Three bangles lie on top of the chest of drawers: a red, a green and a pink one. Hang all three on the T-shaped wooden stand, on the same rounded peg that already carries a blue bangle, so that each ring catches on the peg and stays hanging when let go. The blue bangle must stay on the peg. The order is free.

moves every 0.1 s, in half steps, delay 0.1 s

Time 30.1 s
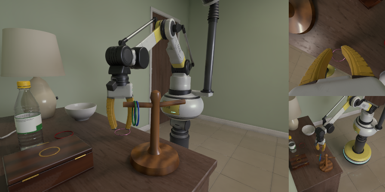C510 R479555381500600500400500497033e530446467

hold
hold
R500520500
R500538500
R499540498
R500528500
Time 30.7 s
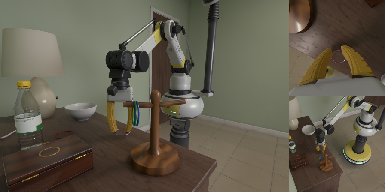C510 R479560381500600500400500497033e529449465

R500514508
R500506518
R499504531500500500500
R498504543
R498502549
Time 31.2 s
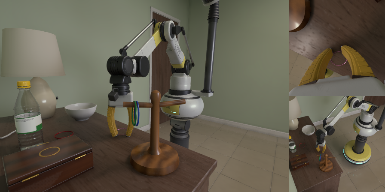C510 R479562385500600500400500496032e529446467

R499504543
R499504535
R499504529
R500504515
R501504504
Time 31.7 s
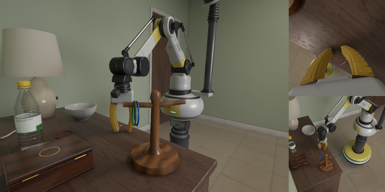C510 R479562394500600499400500497032e529442471

hold
hold
R499504529
R499504553
R498504549
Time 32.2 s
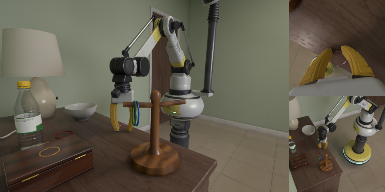C510 R479562398500600500400500497032e529439474

R499504529
hold
hold
hold
hold
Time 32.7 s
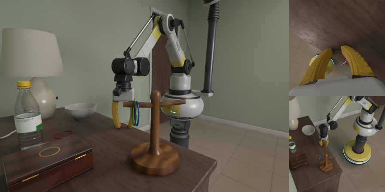C510 R479562404500600500400500497032e529437475

R499488498499492504500
R500472498496482509490
R506474510493474513480
R509488523492470516500
R509496529491470518500
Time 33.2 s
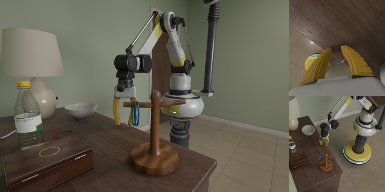C510 R479558405493600496402493482033e532431479

R511498530494470517500
R511498532494468517500
R509500531494468517500
R511502532491468518500
R511504530492468516500
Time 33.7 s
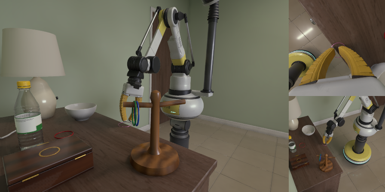C510 R482558413480597485414475456013e537424486

R508506527494470517500
R505512520494470517500
R504524509494470515500
R501532502495474513500
R500534500496486507500
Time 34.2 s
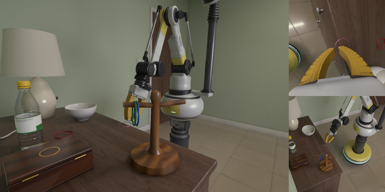C510 R484562418472592471434460436013e536424486

R500528500500496502500
R500516500
hold
R500500500500500500500
hold
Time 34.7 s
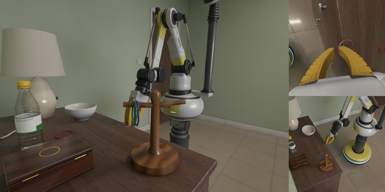C510 R484567418471591469438458434013e534427483

R500502498500500500487
hold
R500500500
hold
hold
